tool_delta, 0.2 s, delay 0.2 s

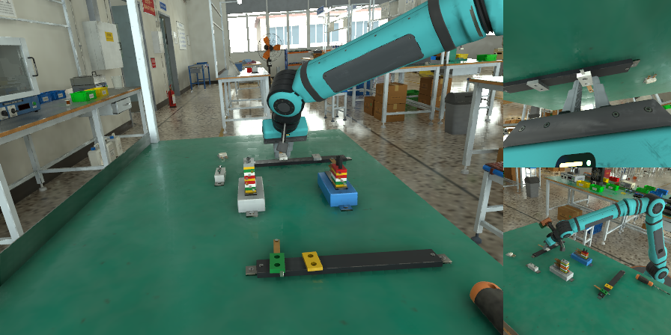R 69 275 893, -3 80 60, -100 0 -6, 21. Base. Camera 314, -2 33 94, 100 6 0

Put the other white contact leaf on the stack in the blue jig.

R494482408500500502494
